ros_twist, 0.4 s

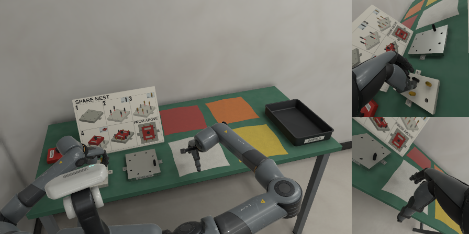R 571 -266 921, 0 0 -100, 99 17 0, 96, tips 17 -13 122, 29 106 123, 6 107 125, -18 107 121. L 590 165 889, 0 0 -100, -84 54 0, 25, tips 17 -26 123, 25 -68 125, 6 -68 124, -13 -41 66. Base. Camera -315 -205 1778, 82 1 -58, -3 -100 -6

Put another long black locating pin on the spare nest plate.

right_twist: {linear: {x: 0.000, y: 0.000, z: 0.000}, angular: {x: 0.00, y: 0.00, z: 0.00}}
right_gripper: {position: 0.096}
right_thumb: {thumb_x: 0.000, thumb_y: 0.000, thumb_z: 0.000}
right_index: {index_x: 0.000, index_y: 0.000, index_z: 0.000}
right_middle: {middle_x: 0.000, middle_y: 0.000, middle_z: 0.000}
right_ring: {ring_x: 0.000, ring_y: 0.000, ring_z: 0.000}
left_twist: {linear: {x: 0.000, y: 0.001, z: -0.046}, angular: {x: 0.00, y: 0.00, z: 0.00}}
left_gripper: {position: 0.026}
left_thumb: {thumb_x: 0.000, thumb_y: 0.000, thumb_z: 0.000}
left_index: {index_x: 0.000, index_y: 0.000, index_z: 0.000}
left_middle: {middle_x: 0.000, middle_y: 0.000, middle_z: 0.000}
left_ring: {ring_x: 0.000, ring_y: 0.000, ring_z: 0.000}
cmd_vel: {linear: {x: 0.000, y: 0.000}, angular: {z: 0.000}}
